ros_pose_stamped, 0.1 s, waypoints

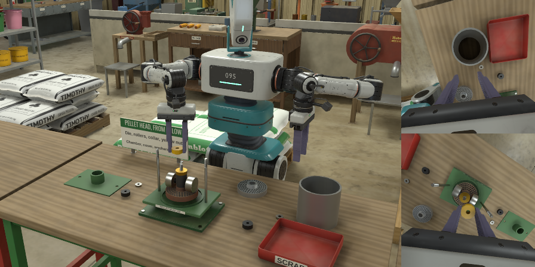R 543 -14 241, 1 0 -100, 41 -91 1, 40. L 355 378 230, 0 0 -100, 100 -1 0, 58. Base. Camera 1768 793 879, -80 -47 -37, -50 87 -1
right_pose: {position: {x: 0.5428, y: -0.0141, z: 0.2406}, orientation: {x: 0.978, y: 0.208, z: 0.006, w: 0.002}}
right_gripper: {position: 0.0403}
left_pose: {position: {x: 0.3552, y: 0.3783, z: 0.2298}, orientation: {x: -0.709, y: -0.705, z: -0.001, w: 0.001}}
left_gripper: {position: 0.0580}
base: {forward: 0.0000, left: 0.0000, turn_left: 0.000}

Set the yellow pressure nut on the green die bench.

right_pose: {position: {x: 0.5083, y: -0.0668, z: 0.2115}, orientation: {x: 0.976, y: 0.219, z: 0.003, w: 0.001}}
right_gripper: {position: 0.0302}
left_pose: {position: {x: 0.3920, y: 0.3102, z: 0.2470}, orientation: {x: -0.717, y: -0.697, z: 0.003, w: -0.002}}
base: {forward: 0.0001, left: -0.0001, turn_left: 0.000}
